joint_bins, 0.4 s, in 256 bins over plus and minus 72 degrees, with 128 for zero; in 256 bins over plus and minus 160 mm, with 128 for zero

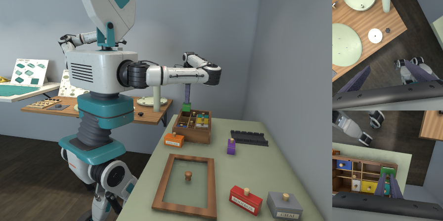R joints 88 41 -79 97 90 -100 -61, 481 -200 138, 0 0 -100, 90 44 0, 15. L joints 142 66 -115 113 -62 103 -134, 359 320 276, 0 0 -100, 0 -100 0, 128. Torso joints 324. Camera -531 -839 480, 74 59 -32, 62 -78 2

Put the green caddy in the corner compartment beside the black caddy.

127 129 128 129 127 129 128 0 128 128 128 128 128 128 128 255 128
